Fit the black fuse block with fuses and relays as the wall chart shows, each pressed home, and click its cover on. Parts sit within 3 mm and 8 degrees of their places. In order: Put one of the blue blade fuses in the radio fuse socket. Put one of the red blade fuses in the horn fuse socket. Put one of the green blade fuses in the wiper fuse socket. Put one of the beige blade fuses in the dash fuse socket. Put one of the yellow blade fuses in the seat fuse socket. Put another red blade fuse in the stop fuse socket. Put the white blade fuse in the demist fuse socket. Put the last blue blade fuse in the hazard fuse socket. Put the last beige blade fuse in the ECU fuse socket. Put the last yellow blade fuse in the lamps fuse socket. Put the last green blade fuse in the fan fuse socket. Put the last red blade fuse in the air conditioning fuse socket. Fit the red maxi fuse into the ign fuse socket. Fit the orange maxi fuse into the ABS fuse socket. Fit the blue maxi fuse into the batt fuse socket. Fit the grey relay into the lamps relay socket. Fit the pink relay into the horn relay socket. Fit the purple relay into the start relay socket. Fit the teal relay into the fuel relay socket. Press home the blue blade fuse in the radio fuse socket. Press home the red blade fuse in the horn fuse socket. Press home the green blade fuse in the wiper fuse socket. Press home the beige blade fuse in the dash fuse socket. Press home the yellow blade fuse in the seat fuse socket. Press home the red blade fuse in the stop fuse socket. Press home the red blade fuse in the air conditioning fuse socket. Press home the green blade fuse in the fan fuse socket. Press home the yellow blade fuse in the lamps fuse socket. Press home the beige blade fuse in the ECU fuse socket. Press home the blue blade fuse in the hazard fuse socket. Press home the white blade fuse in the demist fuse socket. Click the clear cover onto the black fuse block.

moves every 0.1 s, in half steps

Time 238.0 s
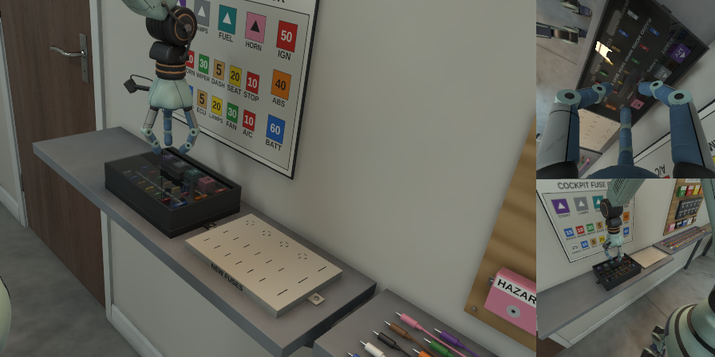C526 R458602490500600499570500572043t500470646i526515647m474515646e415489436

R452428451
R442436441
R436444433
R434454432
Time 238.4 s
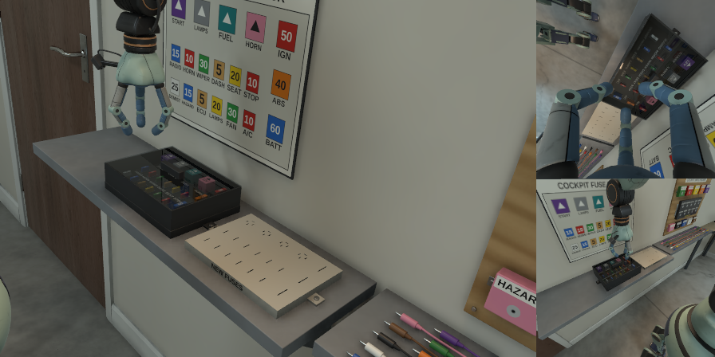C526 R445588477501600500569500572043t500470646i526515647m474515646e402479421

R437466437
R449480449
R462490462
R481496479
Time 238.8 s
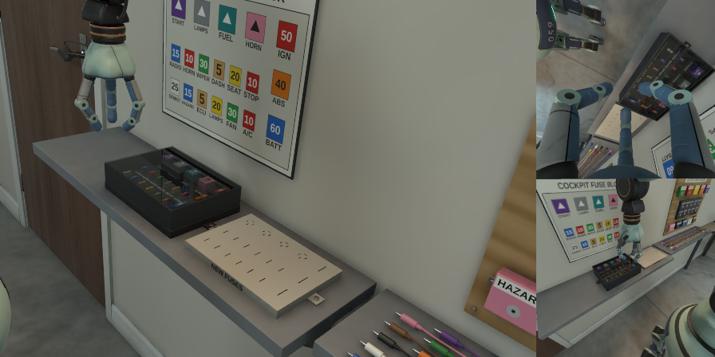C526 R435584467501600500569500572043t500470646i526515647m474515646e392475408

hold
R500500500
hold
hold
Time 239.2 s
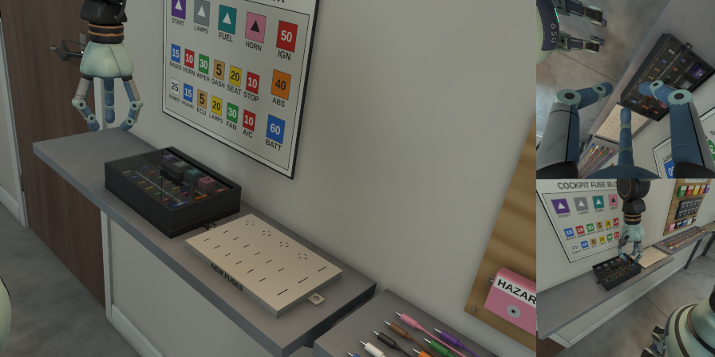C526 R435584467500600499570500572043t500470646i526515647m474515646e391475407

hold
hold
hold
hold
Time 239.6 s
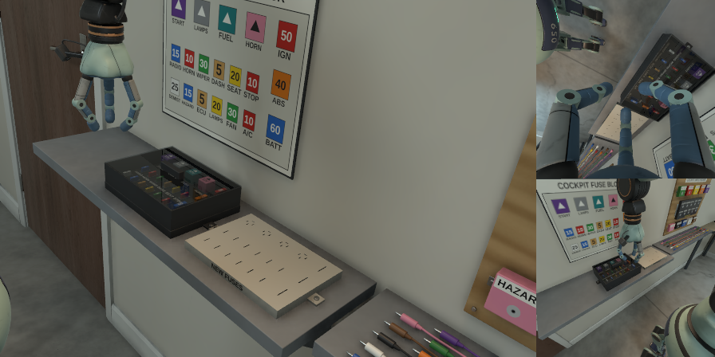C526 R435584467500600499570501572043t500470646i526515647m474515646e391475407

hold
hold
hold
hold
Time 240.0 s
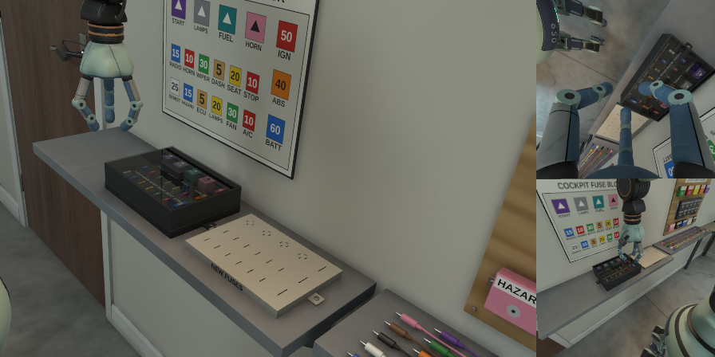C526 R435584467500600499570501572043t500470646i526515647m474515646e391475407

done
